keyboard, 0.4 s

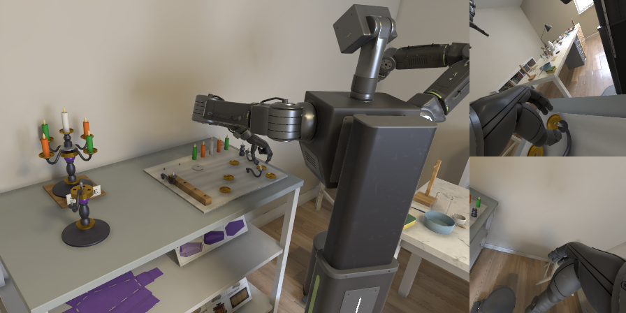R 559 360 1464, 0 100 0, -24 0 97, 81, tips 13 -10 103, 18 89 104, 3 90 105, -11 90 102, -24 88 86. L 166 633 1358, 16 98 -15, -98 17 5, 34, tips 12 -16 105, 20 -62 105, 6 -63 105, -8 -34 56, -18 -33 50. Base. Camera 1543, 4 42 91, 100 -9 0

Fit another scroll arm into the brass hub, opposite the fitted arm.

L> f10 s2 x1
